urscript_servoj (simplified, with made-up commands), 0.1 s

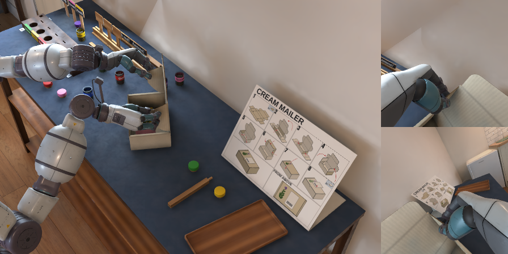R joints 38 6 -36 115 -39 -81 121, 738 -8 174, 82 33 -47, 37 -93 -1, 0, tips 24 48 153, 30 69 155, 6 66 154. L joints 39 40 -24 114 8 -51 111, 786 215 178, 62 -63 -47, -71 -71 0, 1, tips 23 -46 153, 31 -69 155, 6 -65 154. Torso joints 490. Base. Camera 453 -1180 1324, 24 66 -71, 94 -34 0
right: servoj([0.6599, 0.0960, -0.6302, 1.9995, -0.6828, -1.4166, 2.1135])
right: rq_move(255)
right: set_thumb([0.024, 0.048, 0.153])
right: set_index([0.030, 0.069, 0.155])
right: set_middle([0.006, 0.066, 0.154])
left: servoj([0.6778, 0.6922, -0.4214, 1.9984, 0.1388, -0.8914, 1.9374])
left: rq_move(254)
left: set_thumb([0.023, -0.046, 0.153])
left: set_index([0.031, -0.069, 0.155])
left: set_middle([0.006, -0.065, 0.154])
set_torso([0.490])
set_base([0.000, 0.000, 0.0000])

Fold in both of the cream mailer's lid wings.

right: servoj([0.7013, 0.0681, -0.6896, 1.9373, -0.7434, -1.5002, 2.1862])
right: set_thumb([0.023, 0.064, 0.148])
right: set_index([0.029, 0.057, 0.150])
right: set_middle([0.006, 0.063, 0.153])
left: servoj([0.6658, 0.6202, -0.4267, 2.0191, 0.0275, -0.9811, 1.9747])
left: set_thumb([0.024, -0.063, 0.148])
left: set_index([0.030, -0.056, 0.150])
left: set_middle([0.007, -0.062, 0.152])
set_base([0.000, 0.000, -0.0002])
